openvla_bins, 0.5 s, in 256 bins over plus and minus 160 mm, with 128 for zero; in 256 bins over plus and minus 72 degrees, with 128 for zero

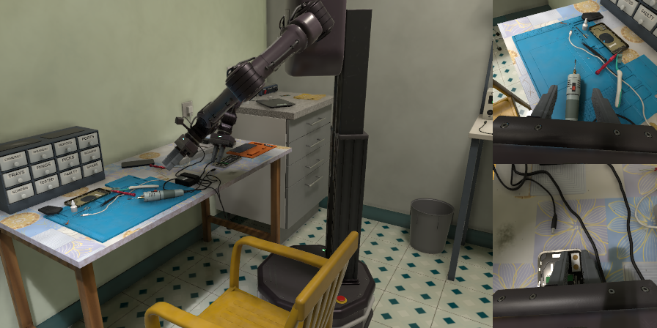R -141 -20 1814, -27 94 -19, -86 -15 49, 19. L -287 1 1431, -69 72 -6, -38 -29 88, 52. Base. Camera 603, -2 -94 -33

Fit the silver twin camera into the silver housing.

128 126 127 128 128 128 0 128 128 128 128 128 128 121 128 128 128
